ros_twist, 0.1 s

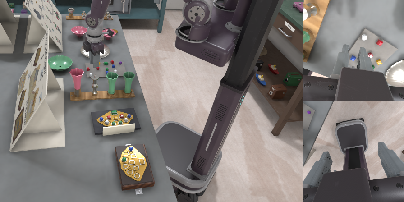R 343 -69 334, 0 0 -100, 0 -100 0, 94. L 442 322 100, -1 0 -100, 91 -41 -1, 21. Base. Camera -296 1208 906, 32 -68 -66, -84 -52 13

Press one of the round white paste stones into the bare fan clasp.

right_twist: {linear: {x: 0.000, y: 0.000, z: 0.000}, angular: {x: 0.00, y: 0.00, z: 0.00}}
right_gripper: {position: 0.094}
left_twist: {linear: {x: 0.074, y: -0.009, z: -0.152}, angular: {x: 0.00, y: 0.00, z: 0.00}}
left_gripper: {position: 0.021}
cmd_vel: {linear: {x: 0.000, y: 0.000}, angular: {z: 0.00}}
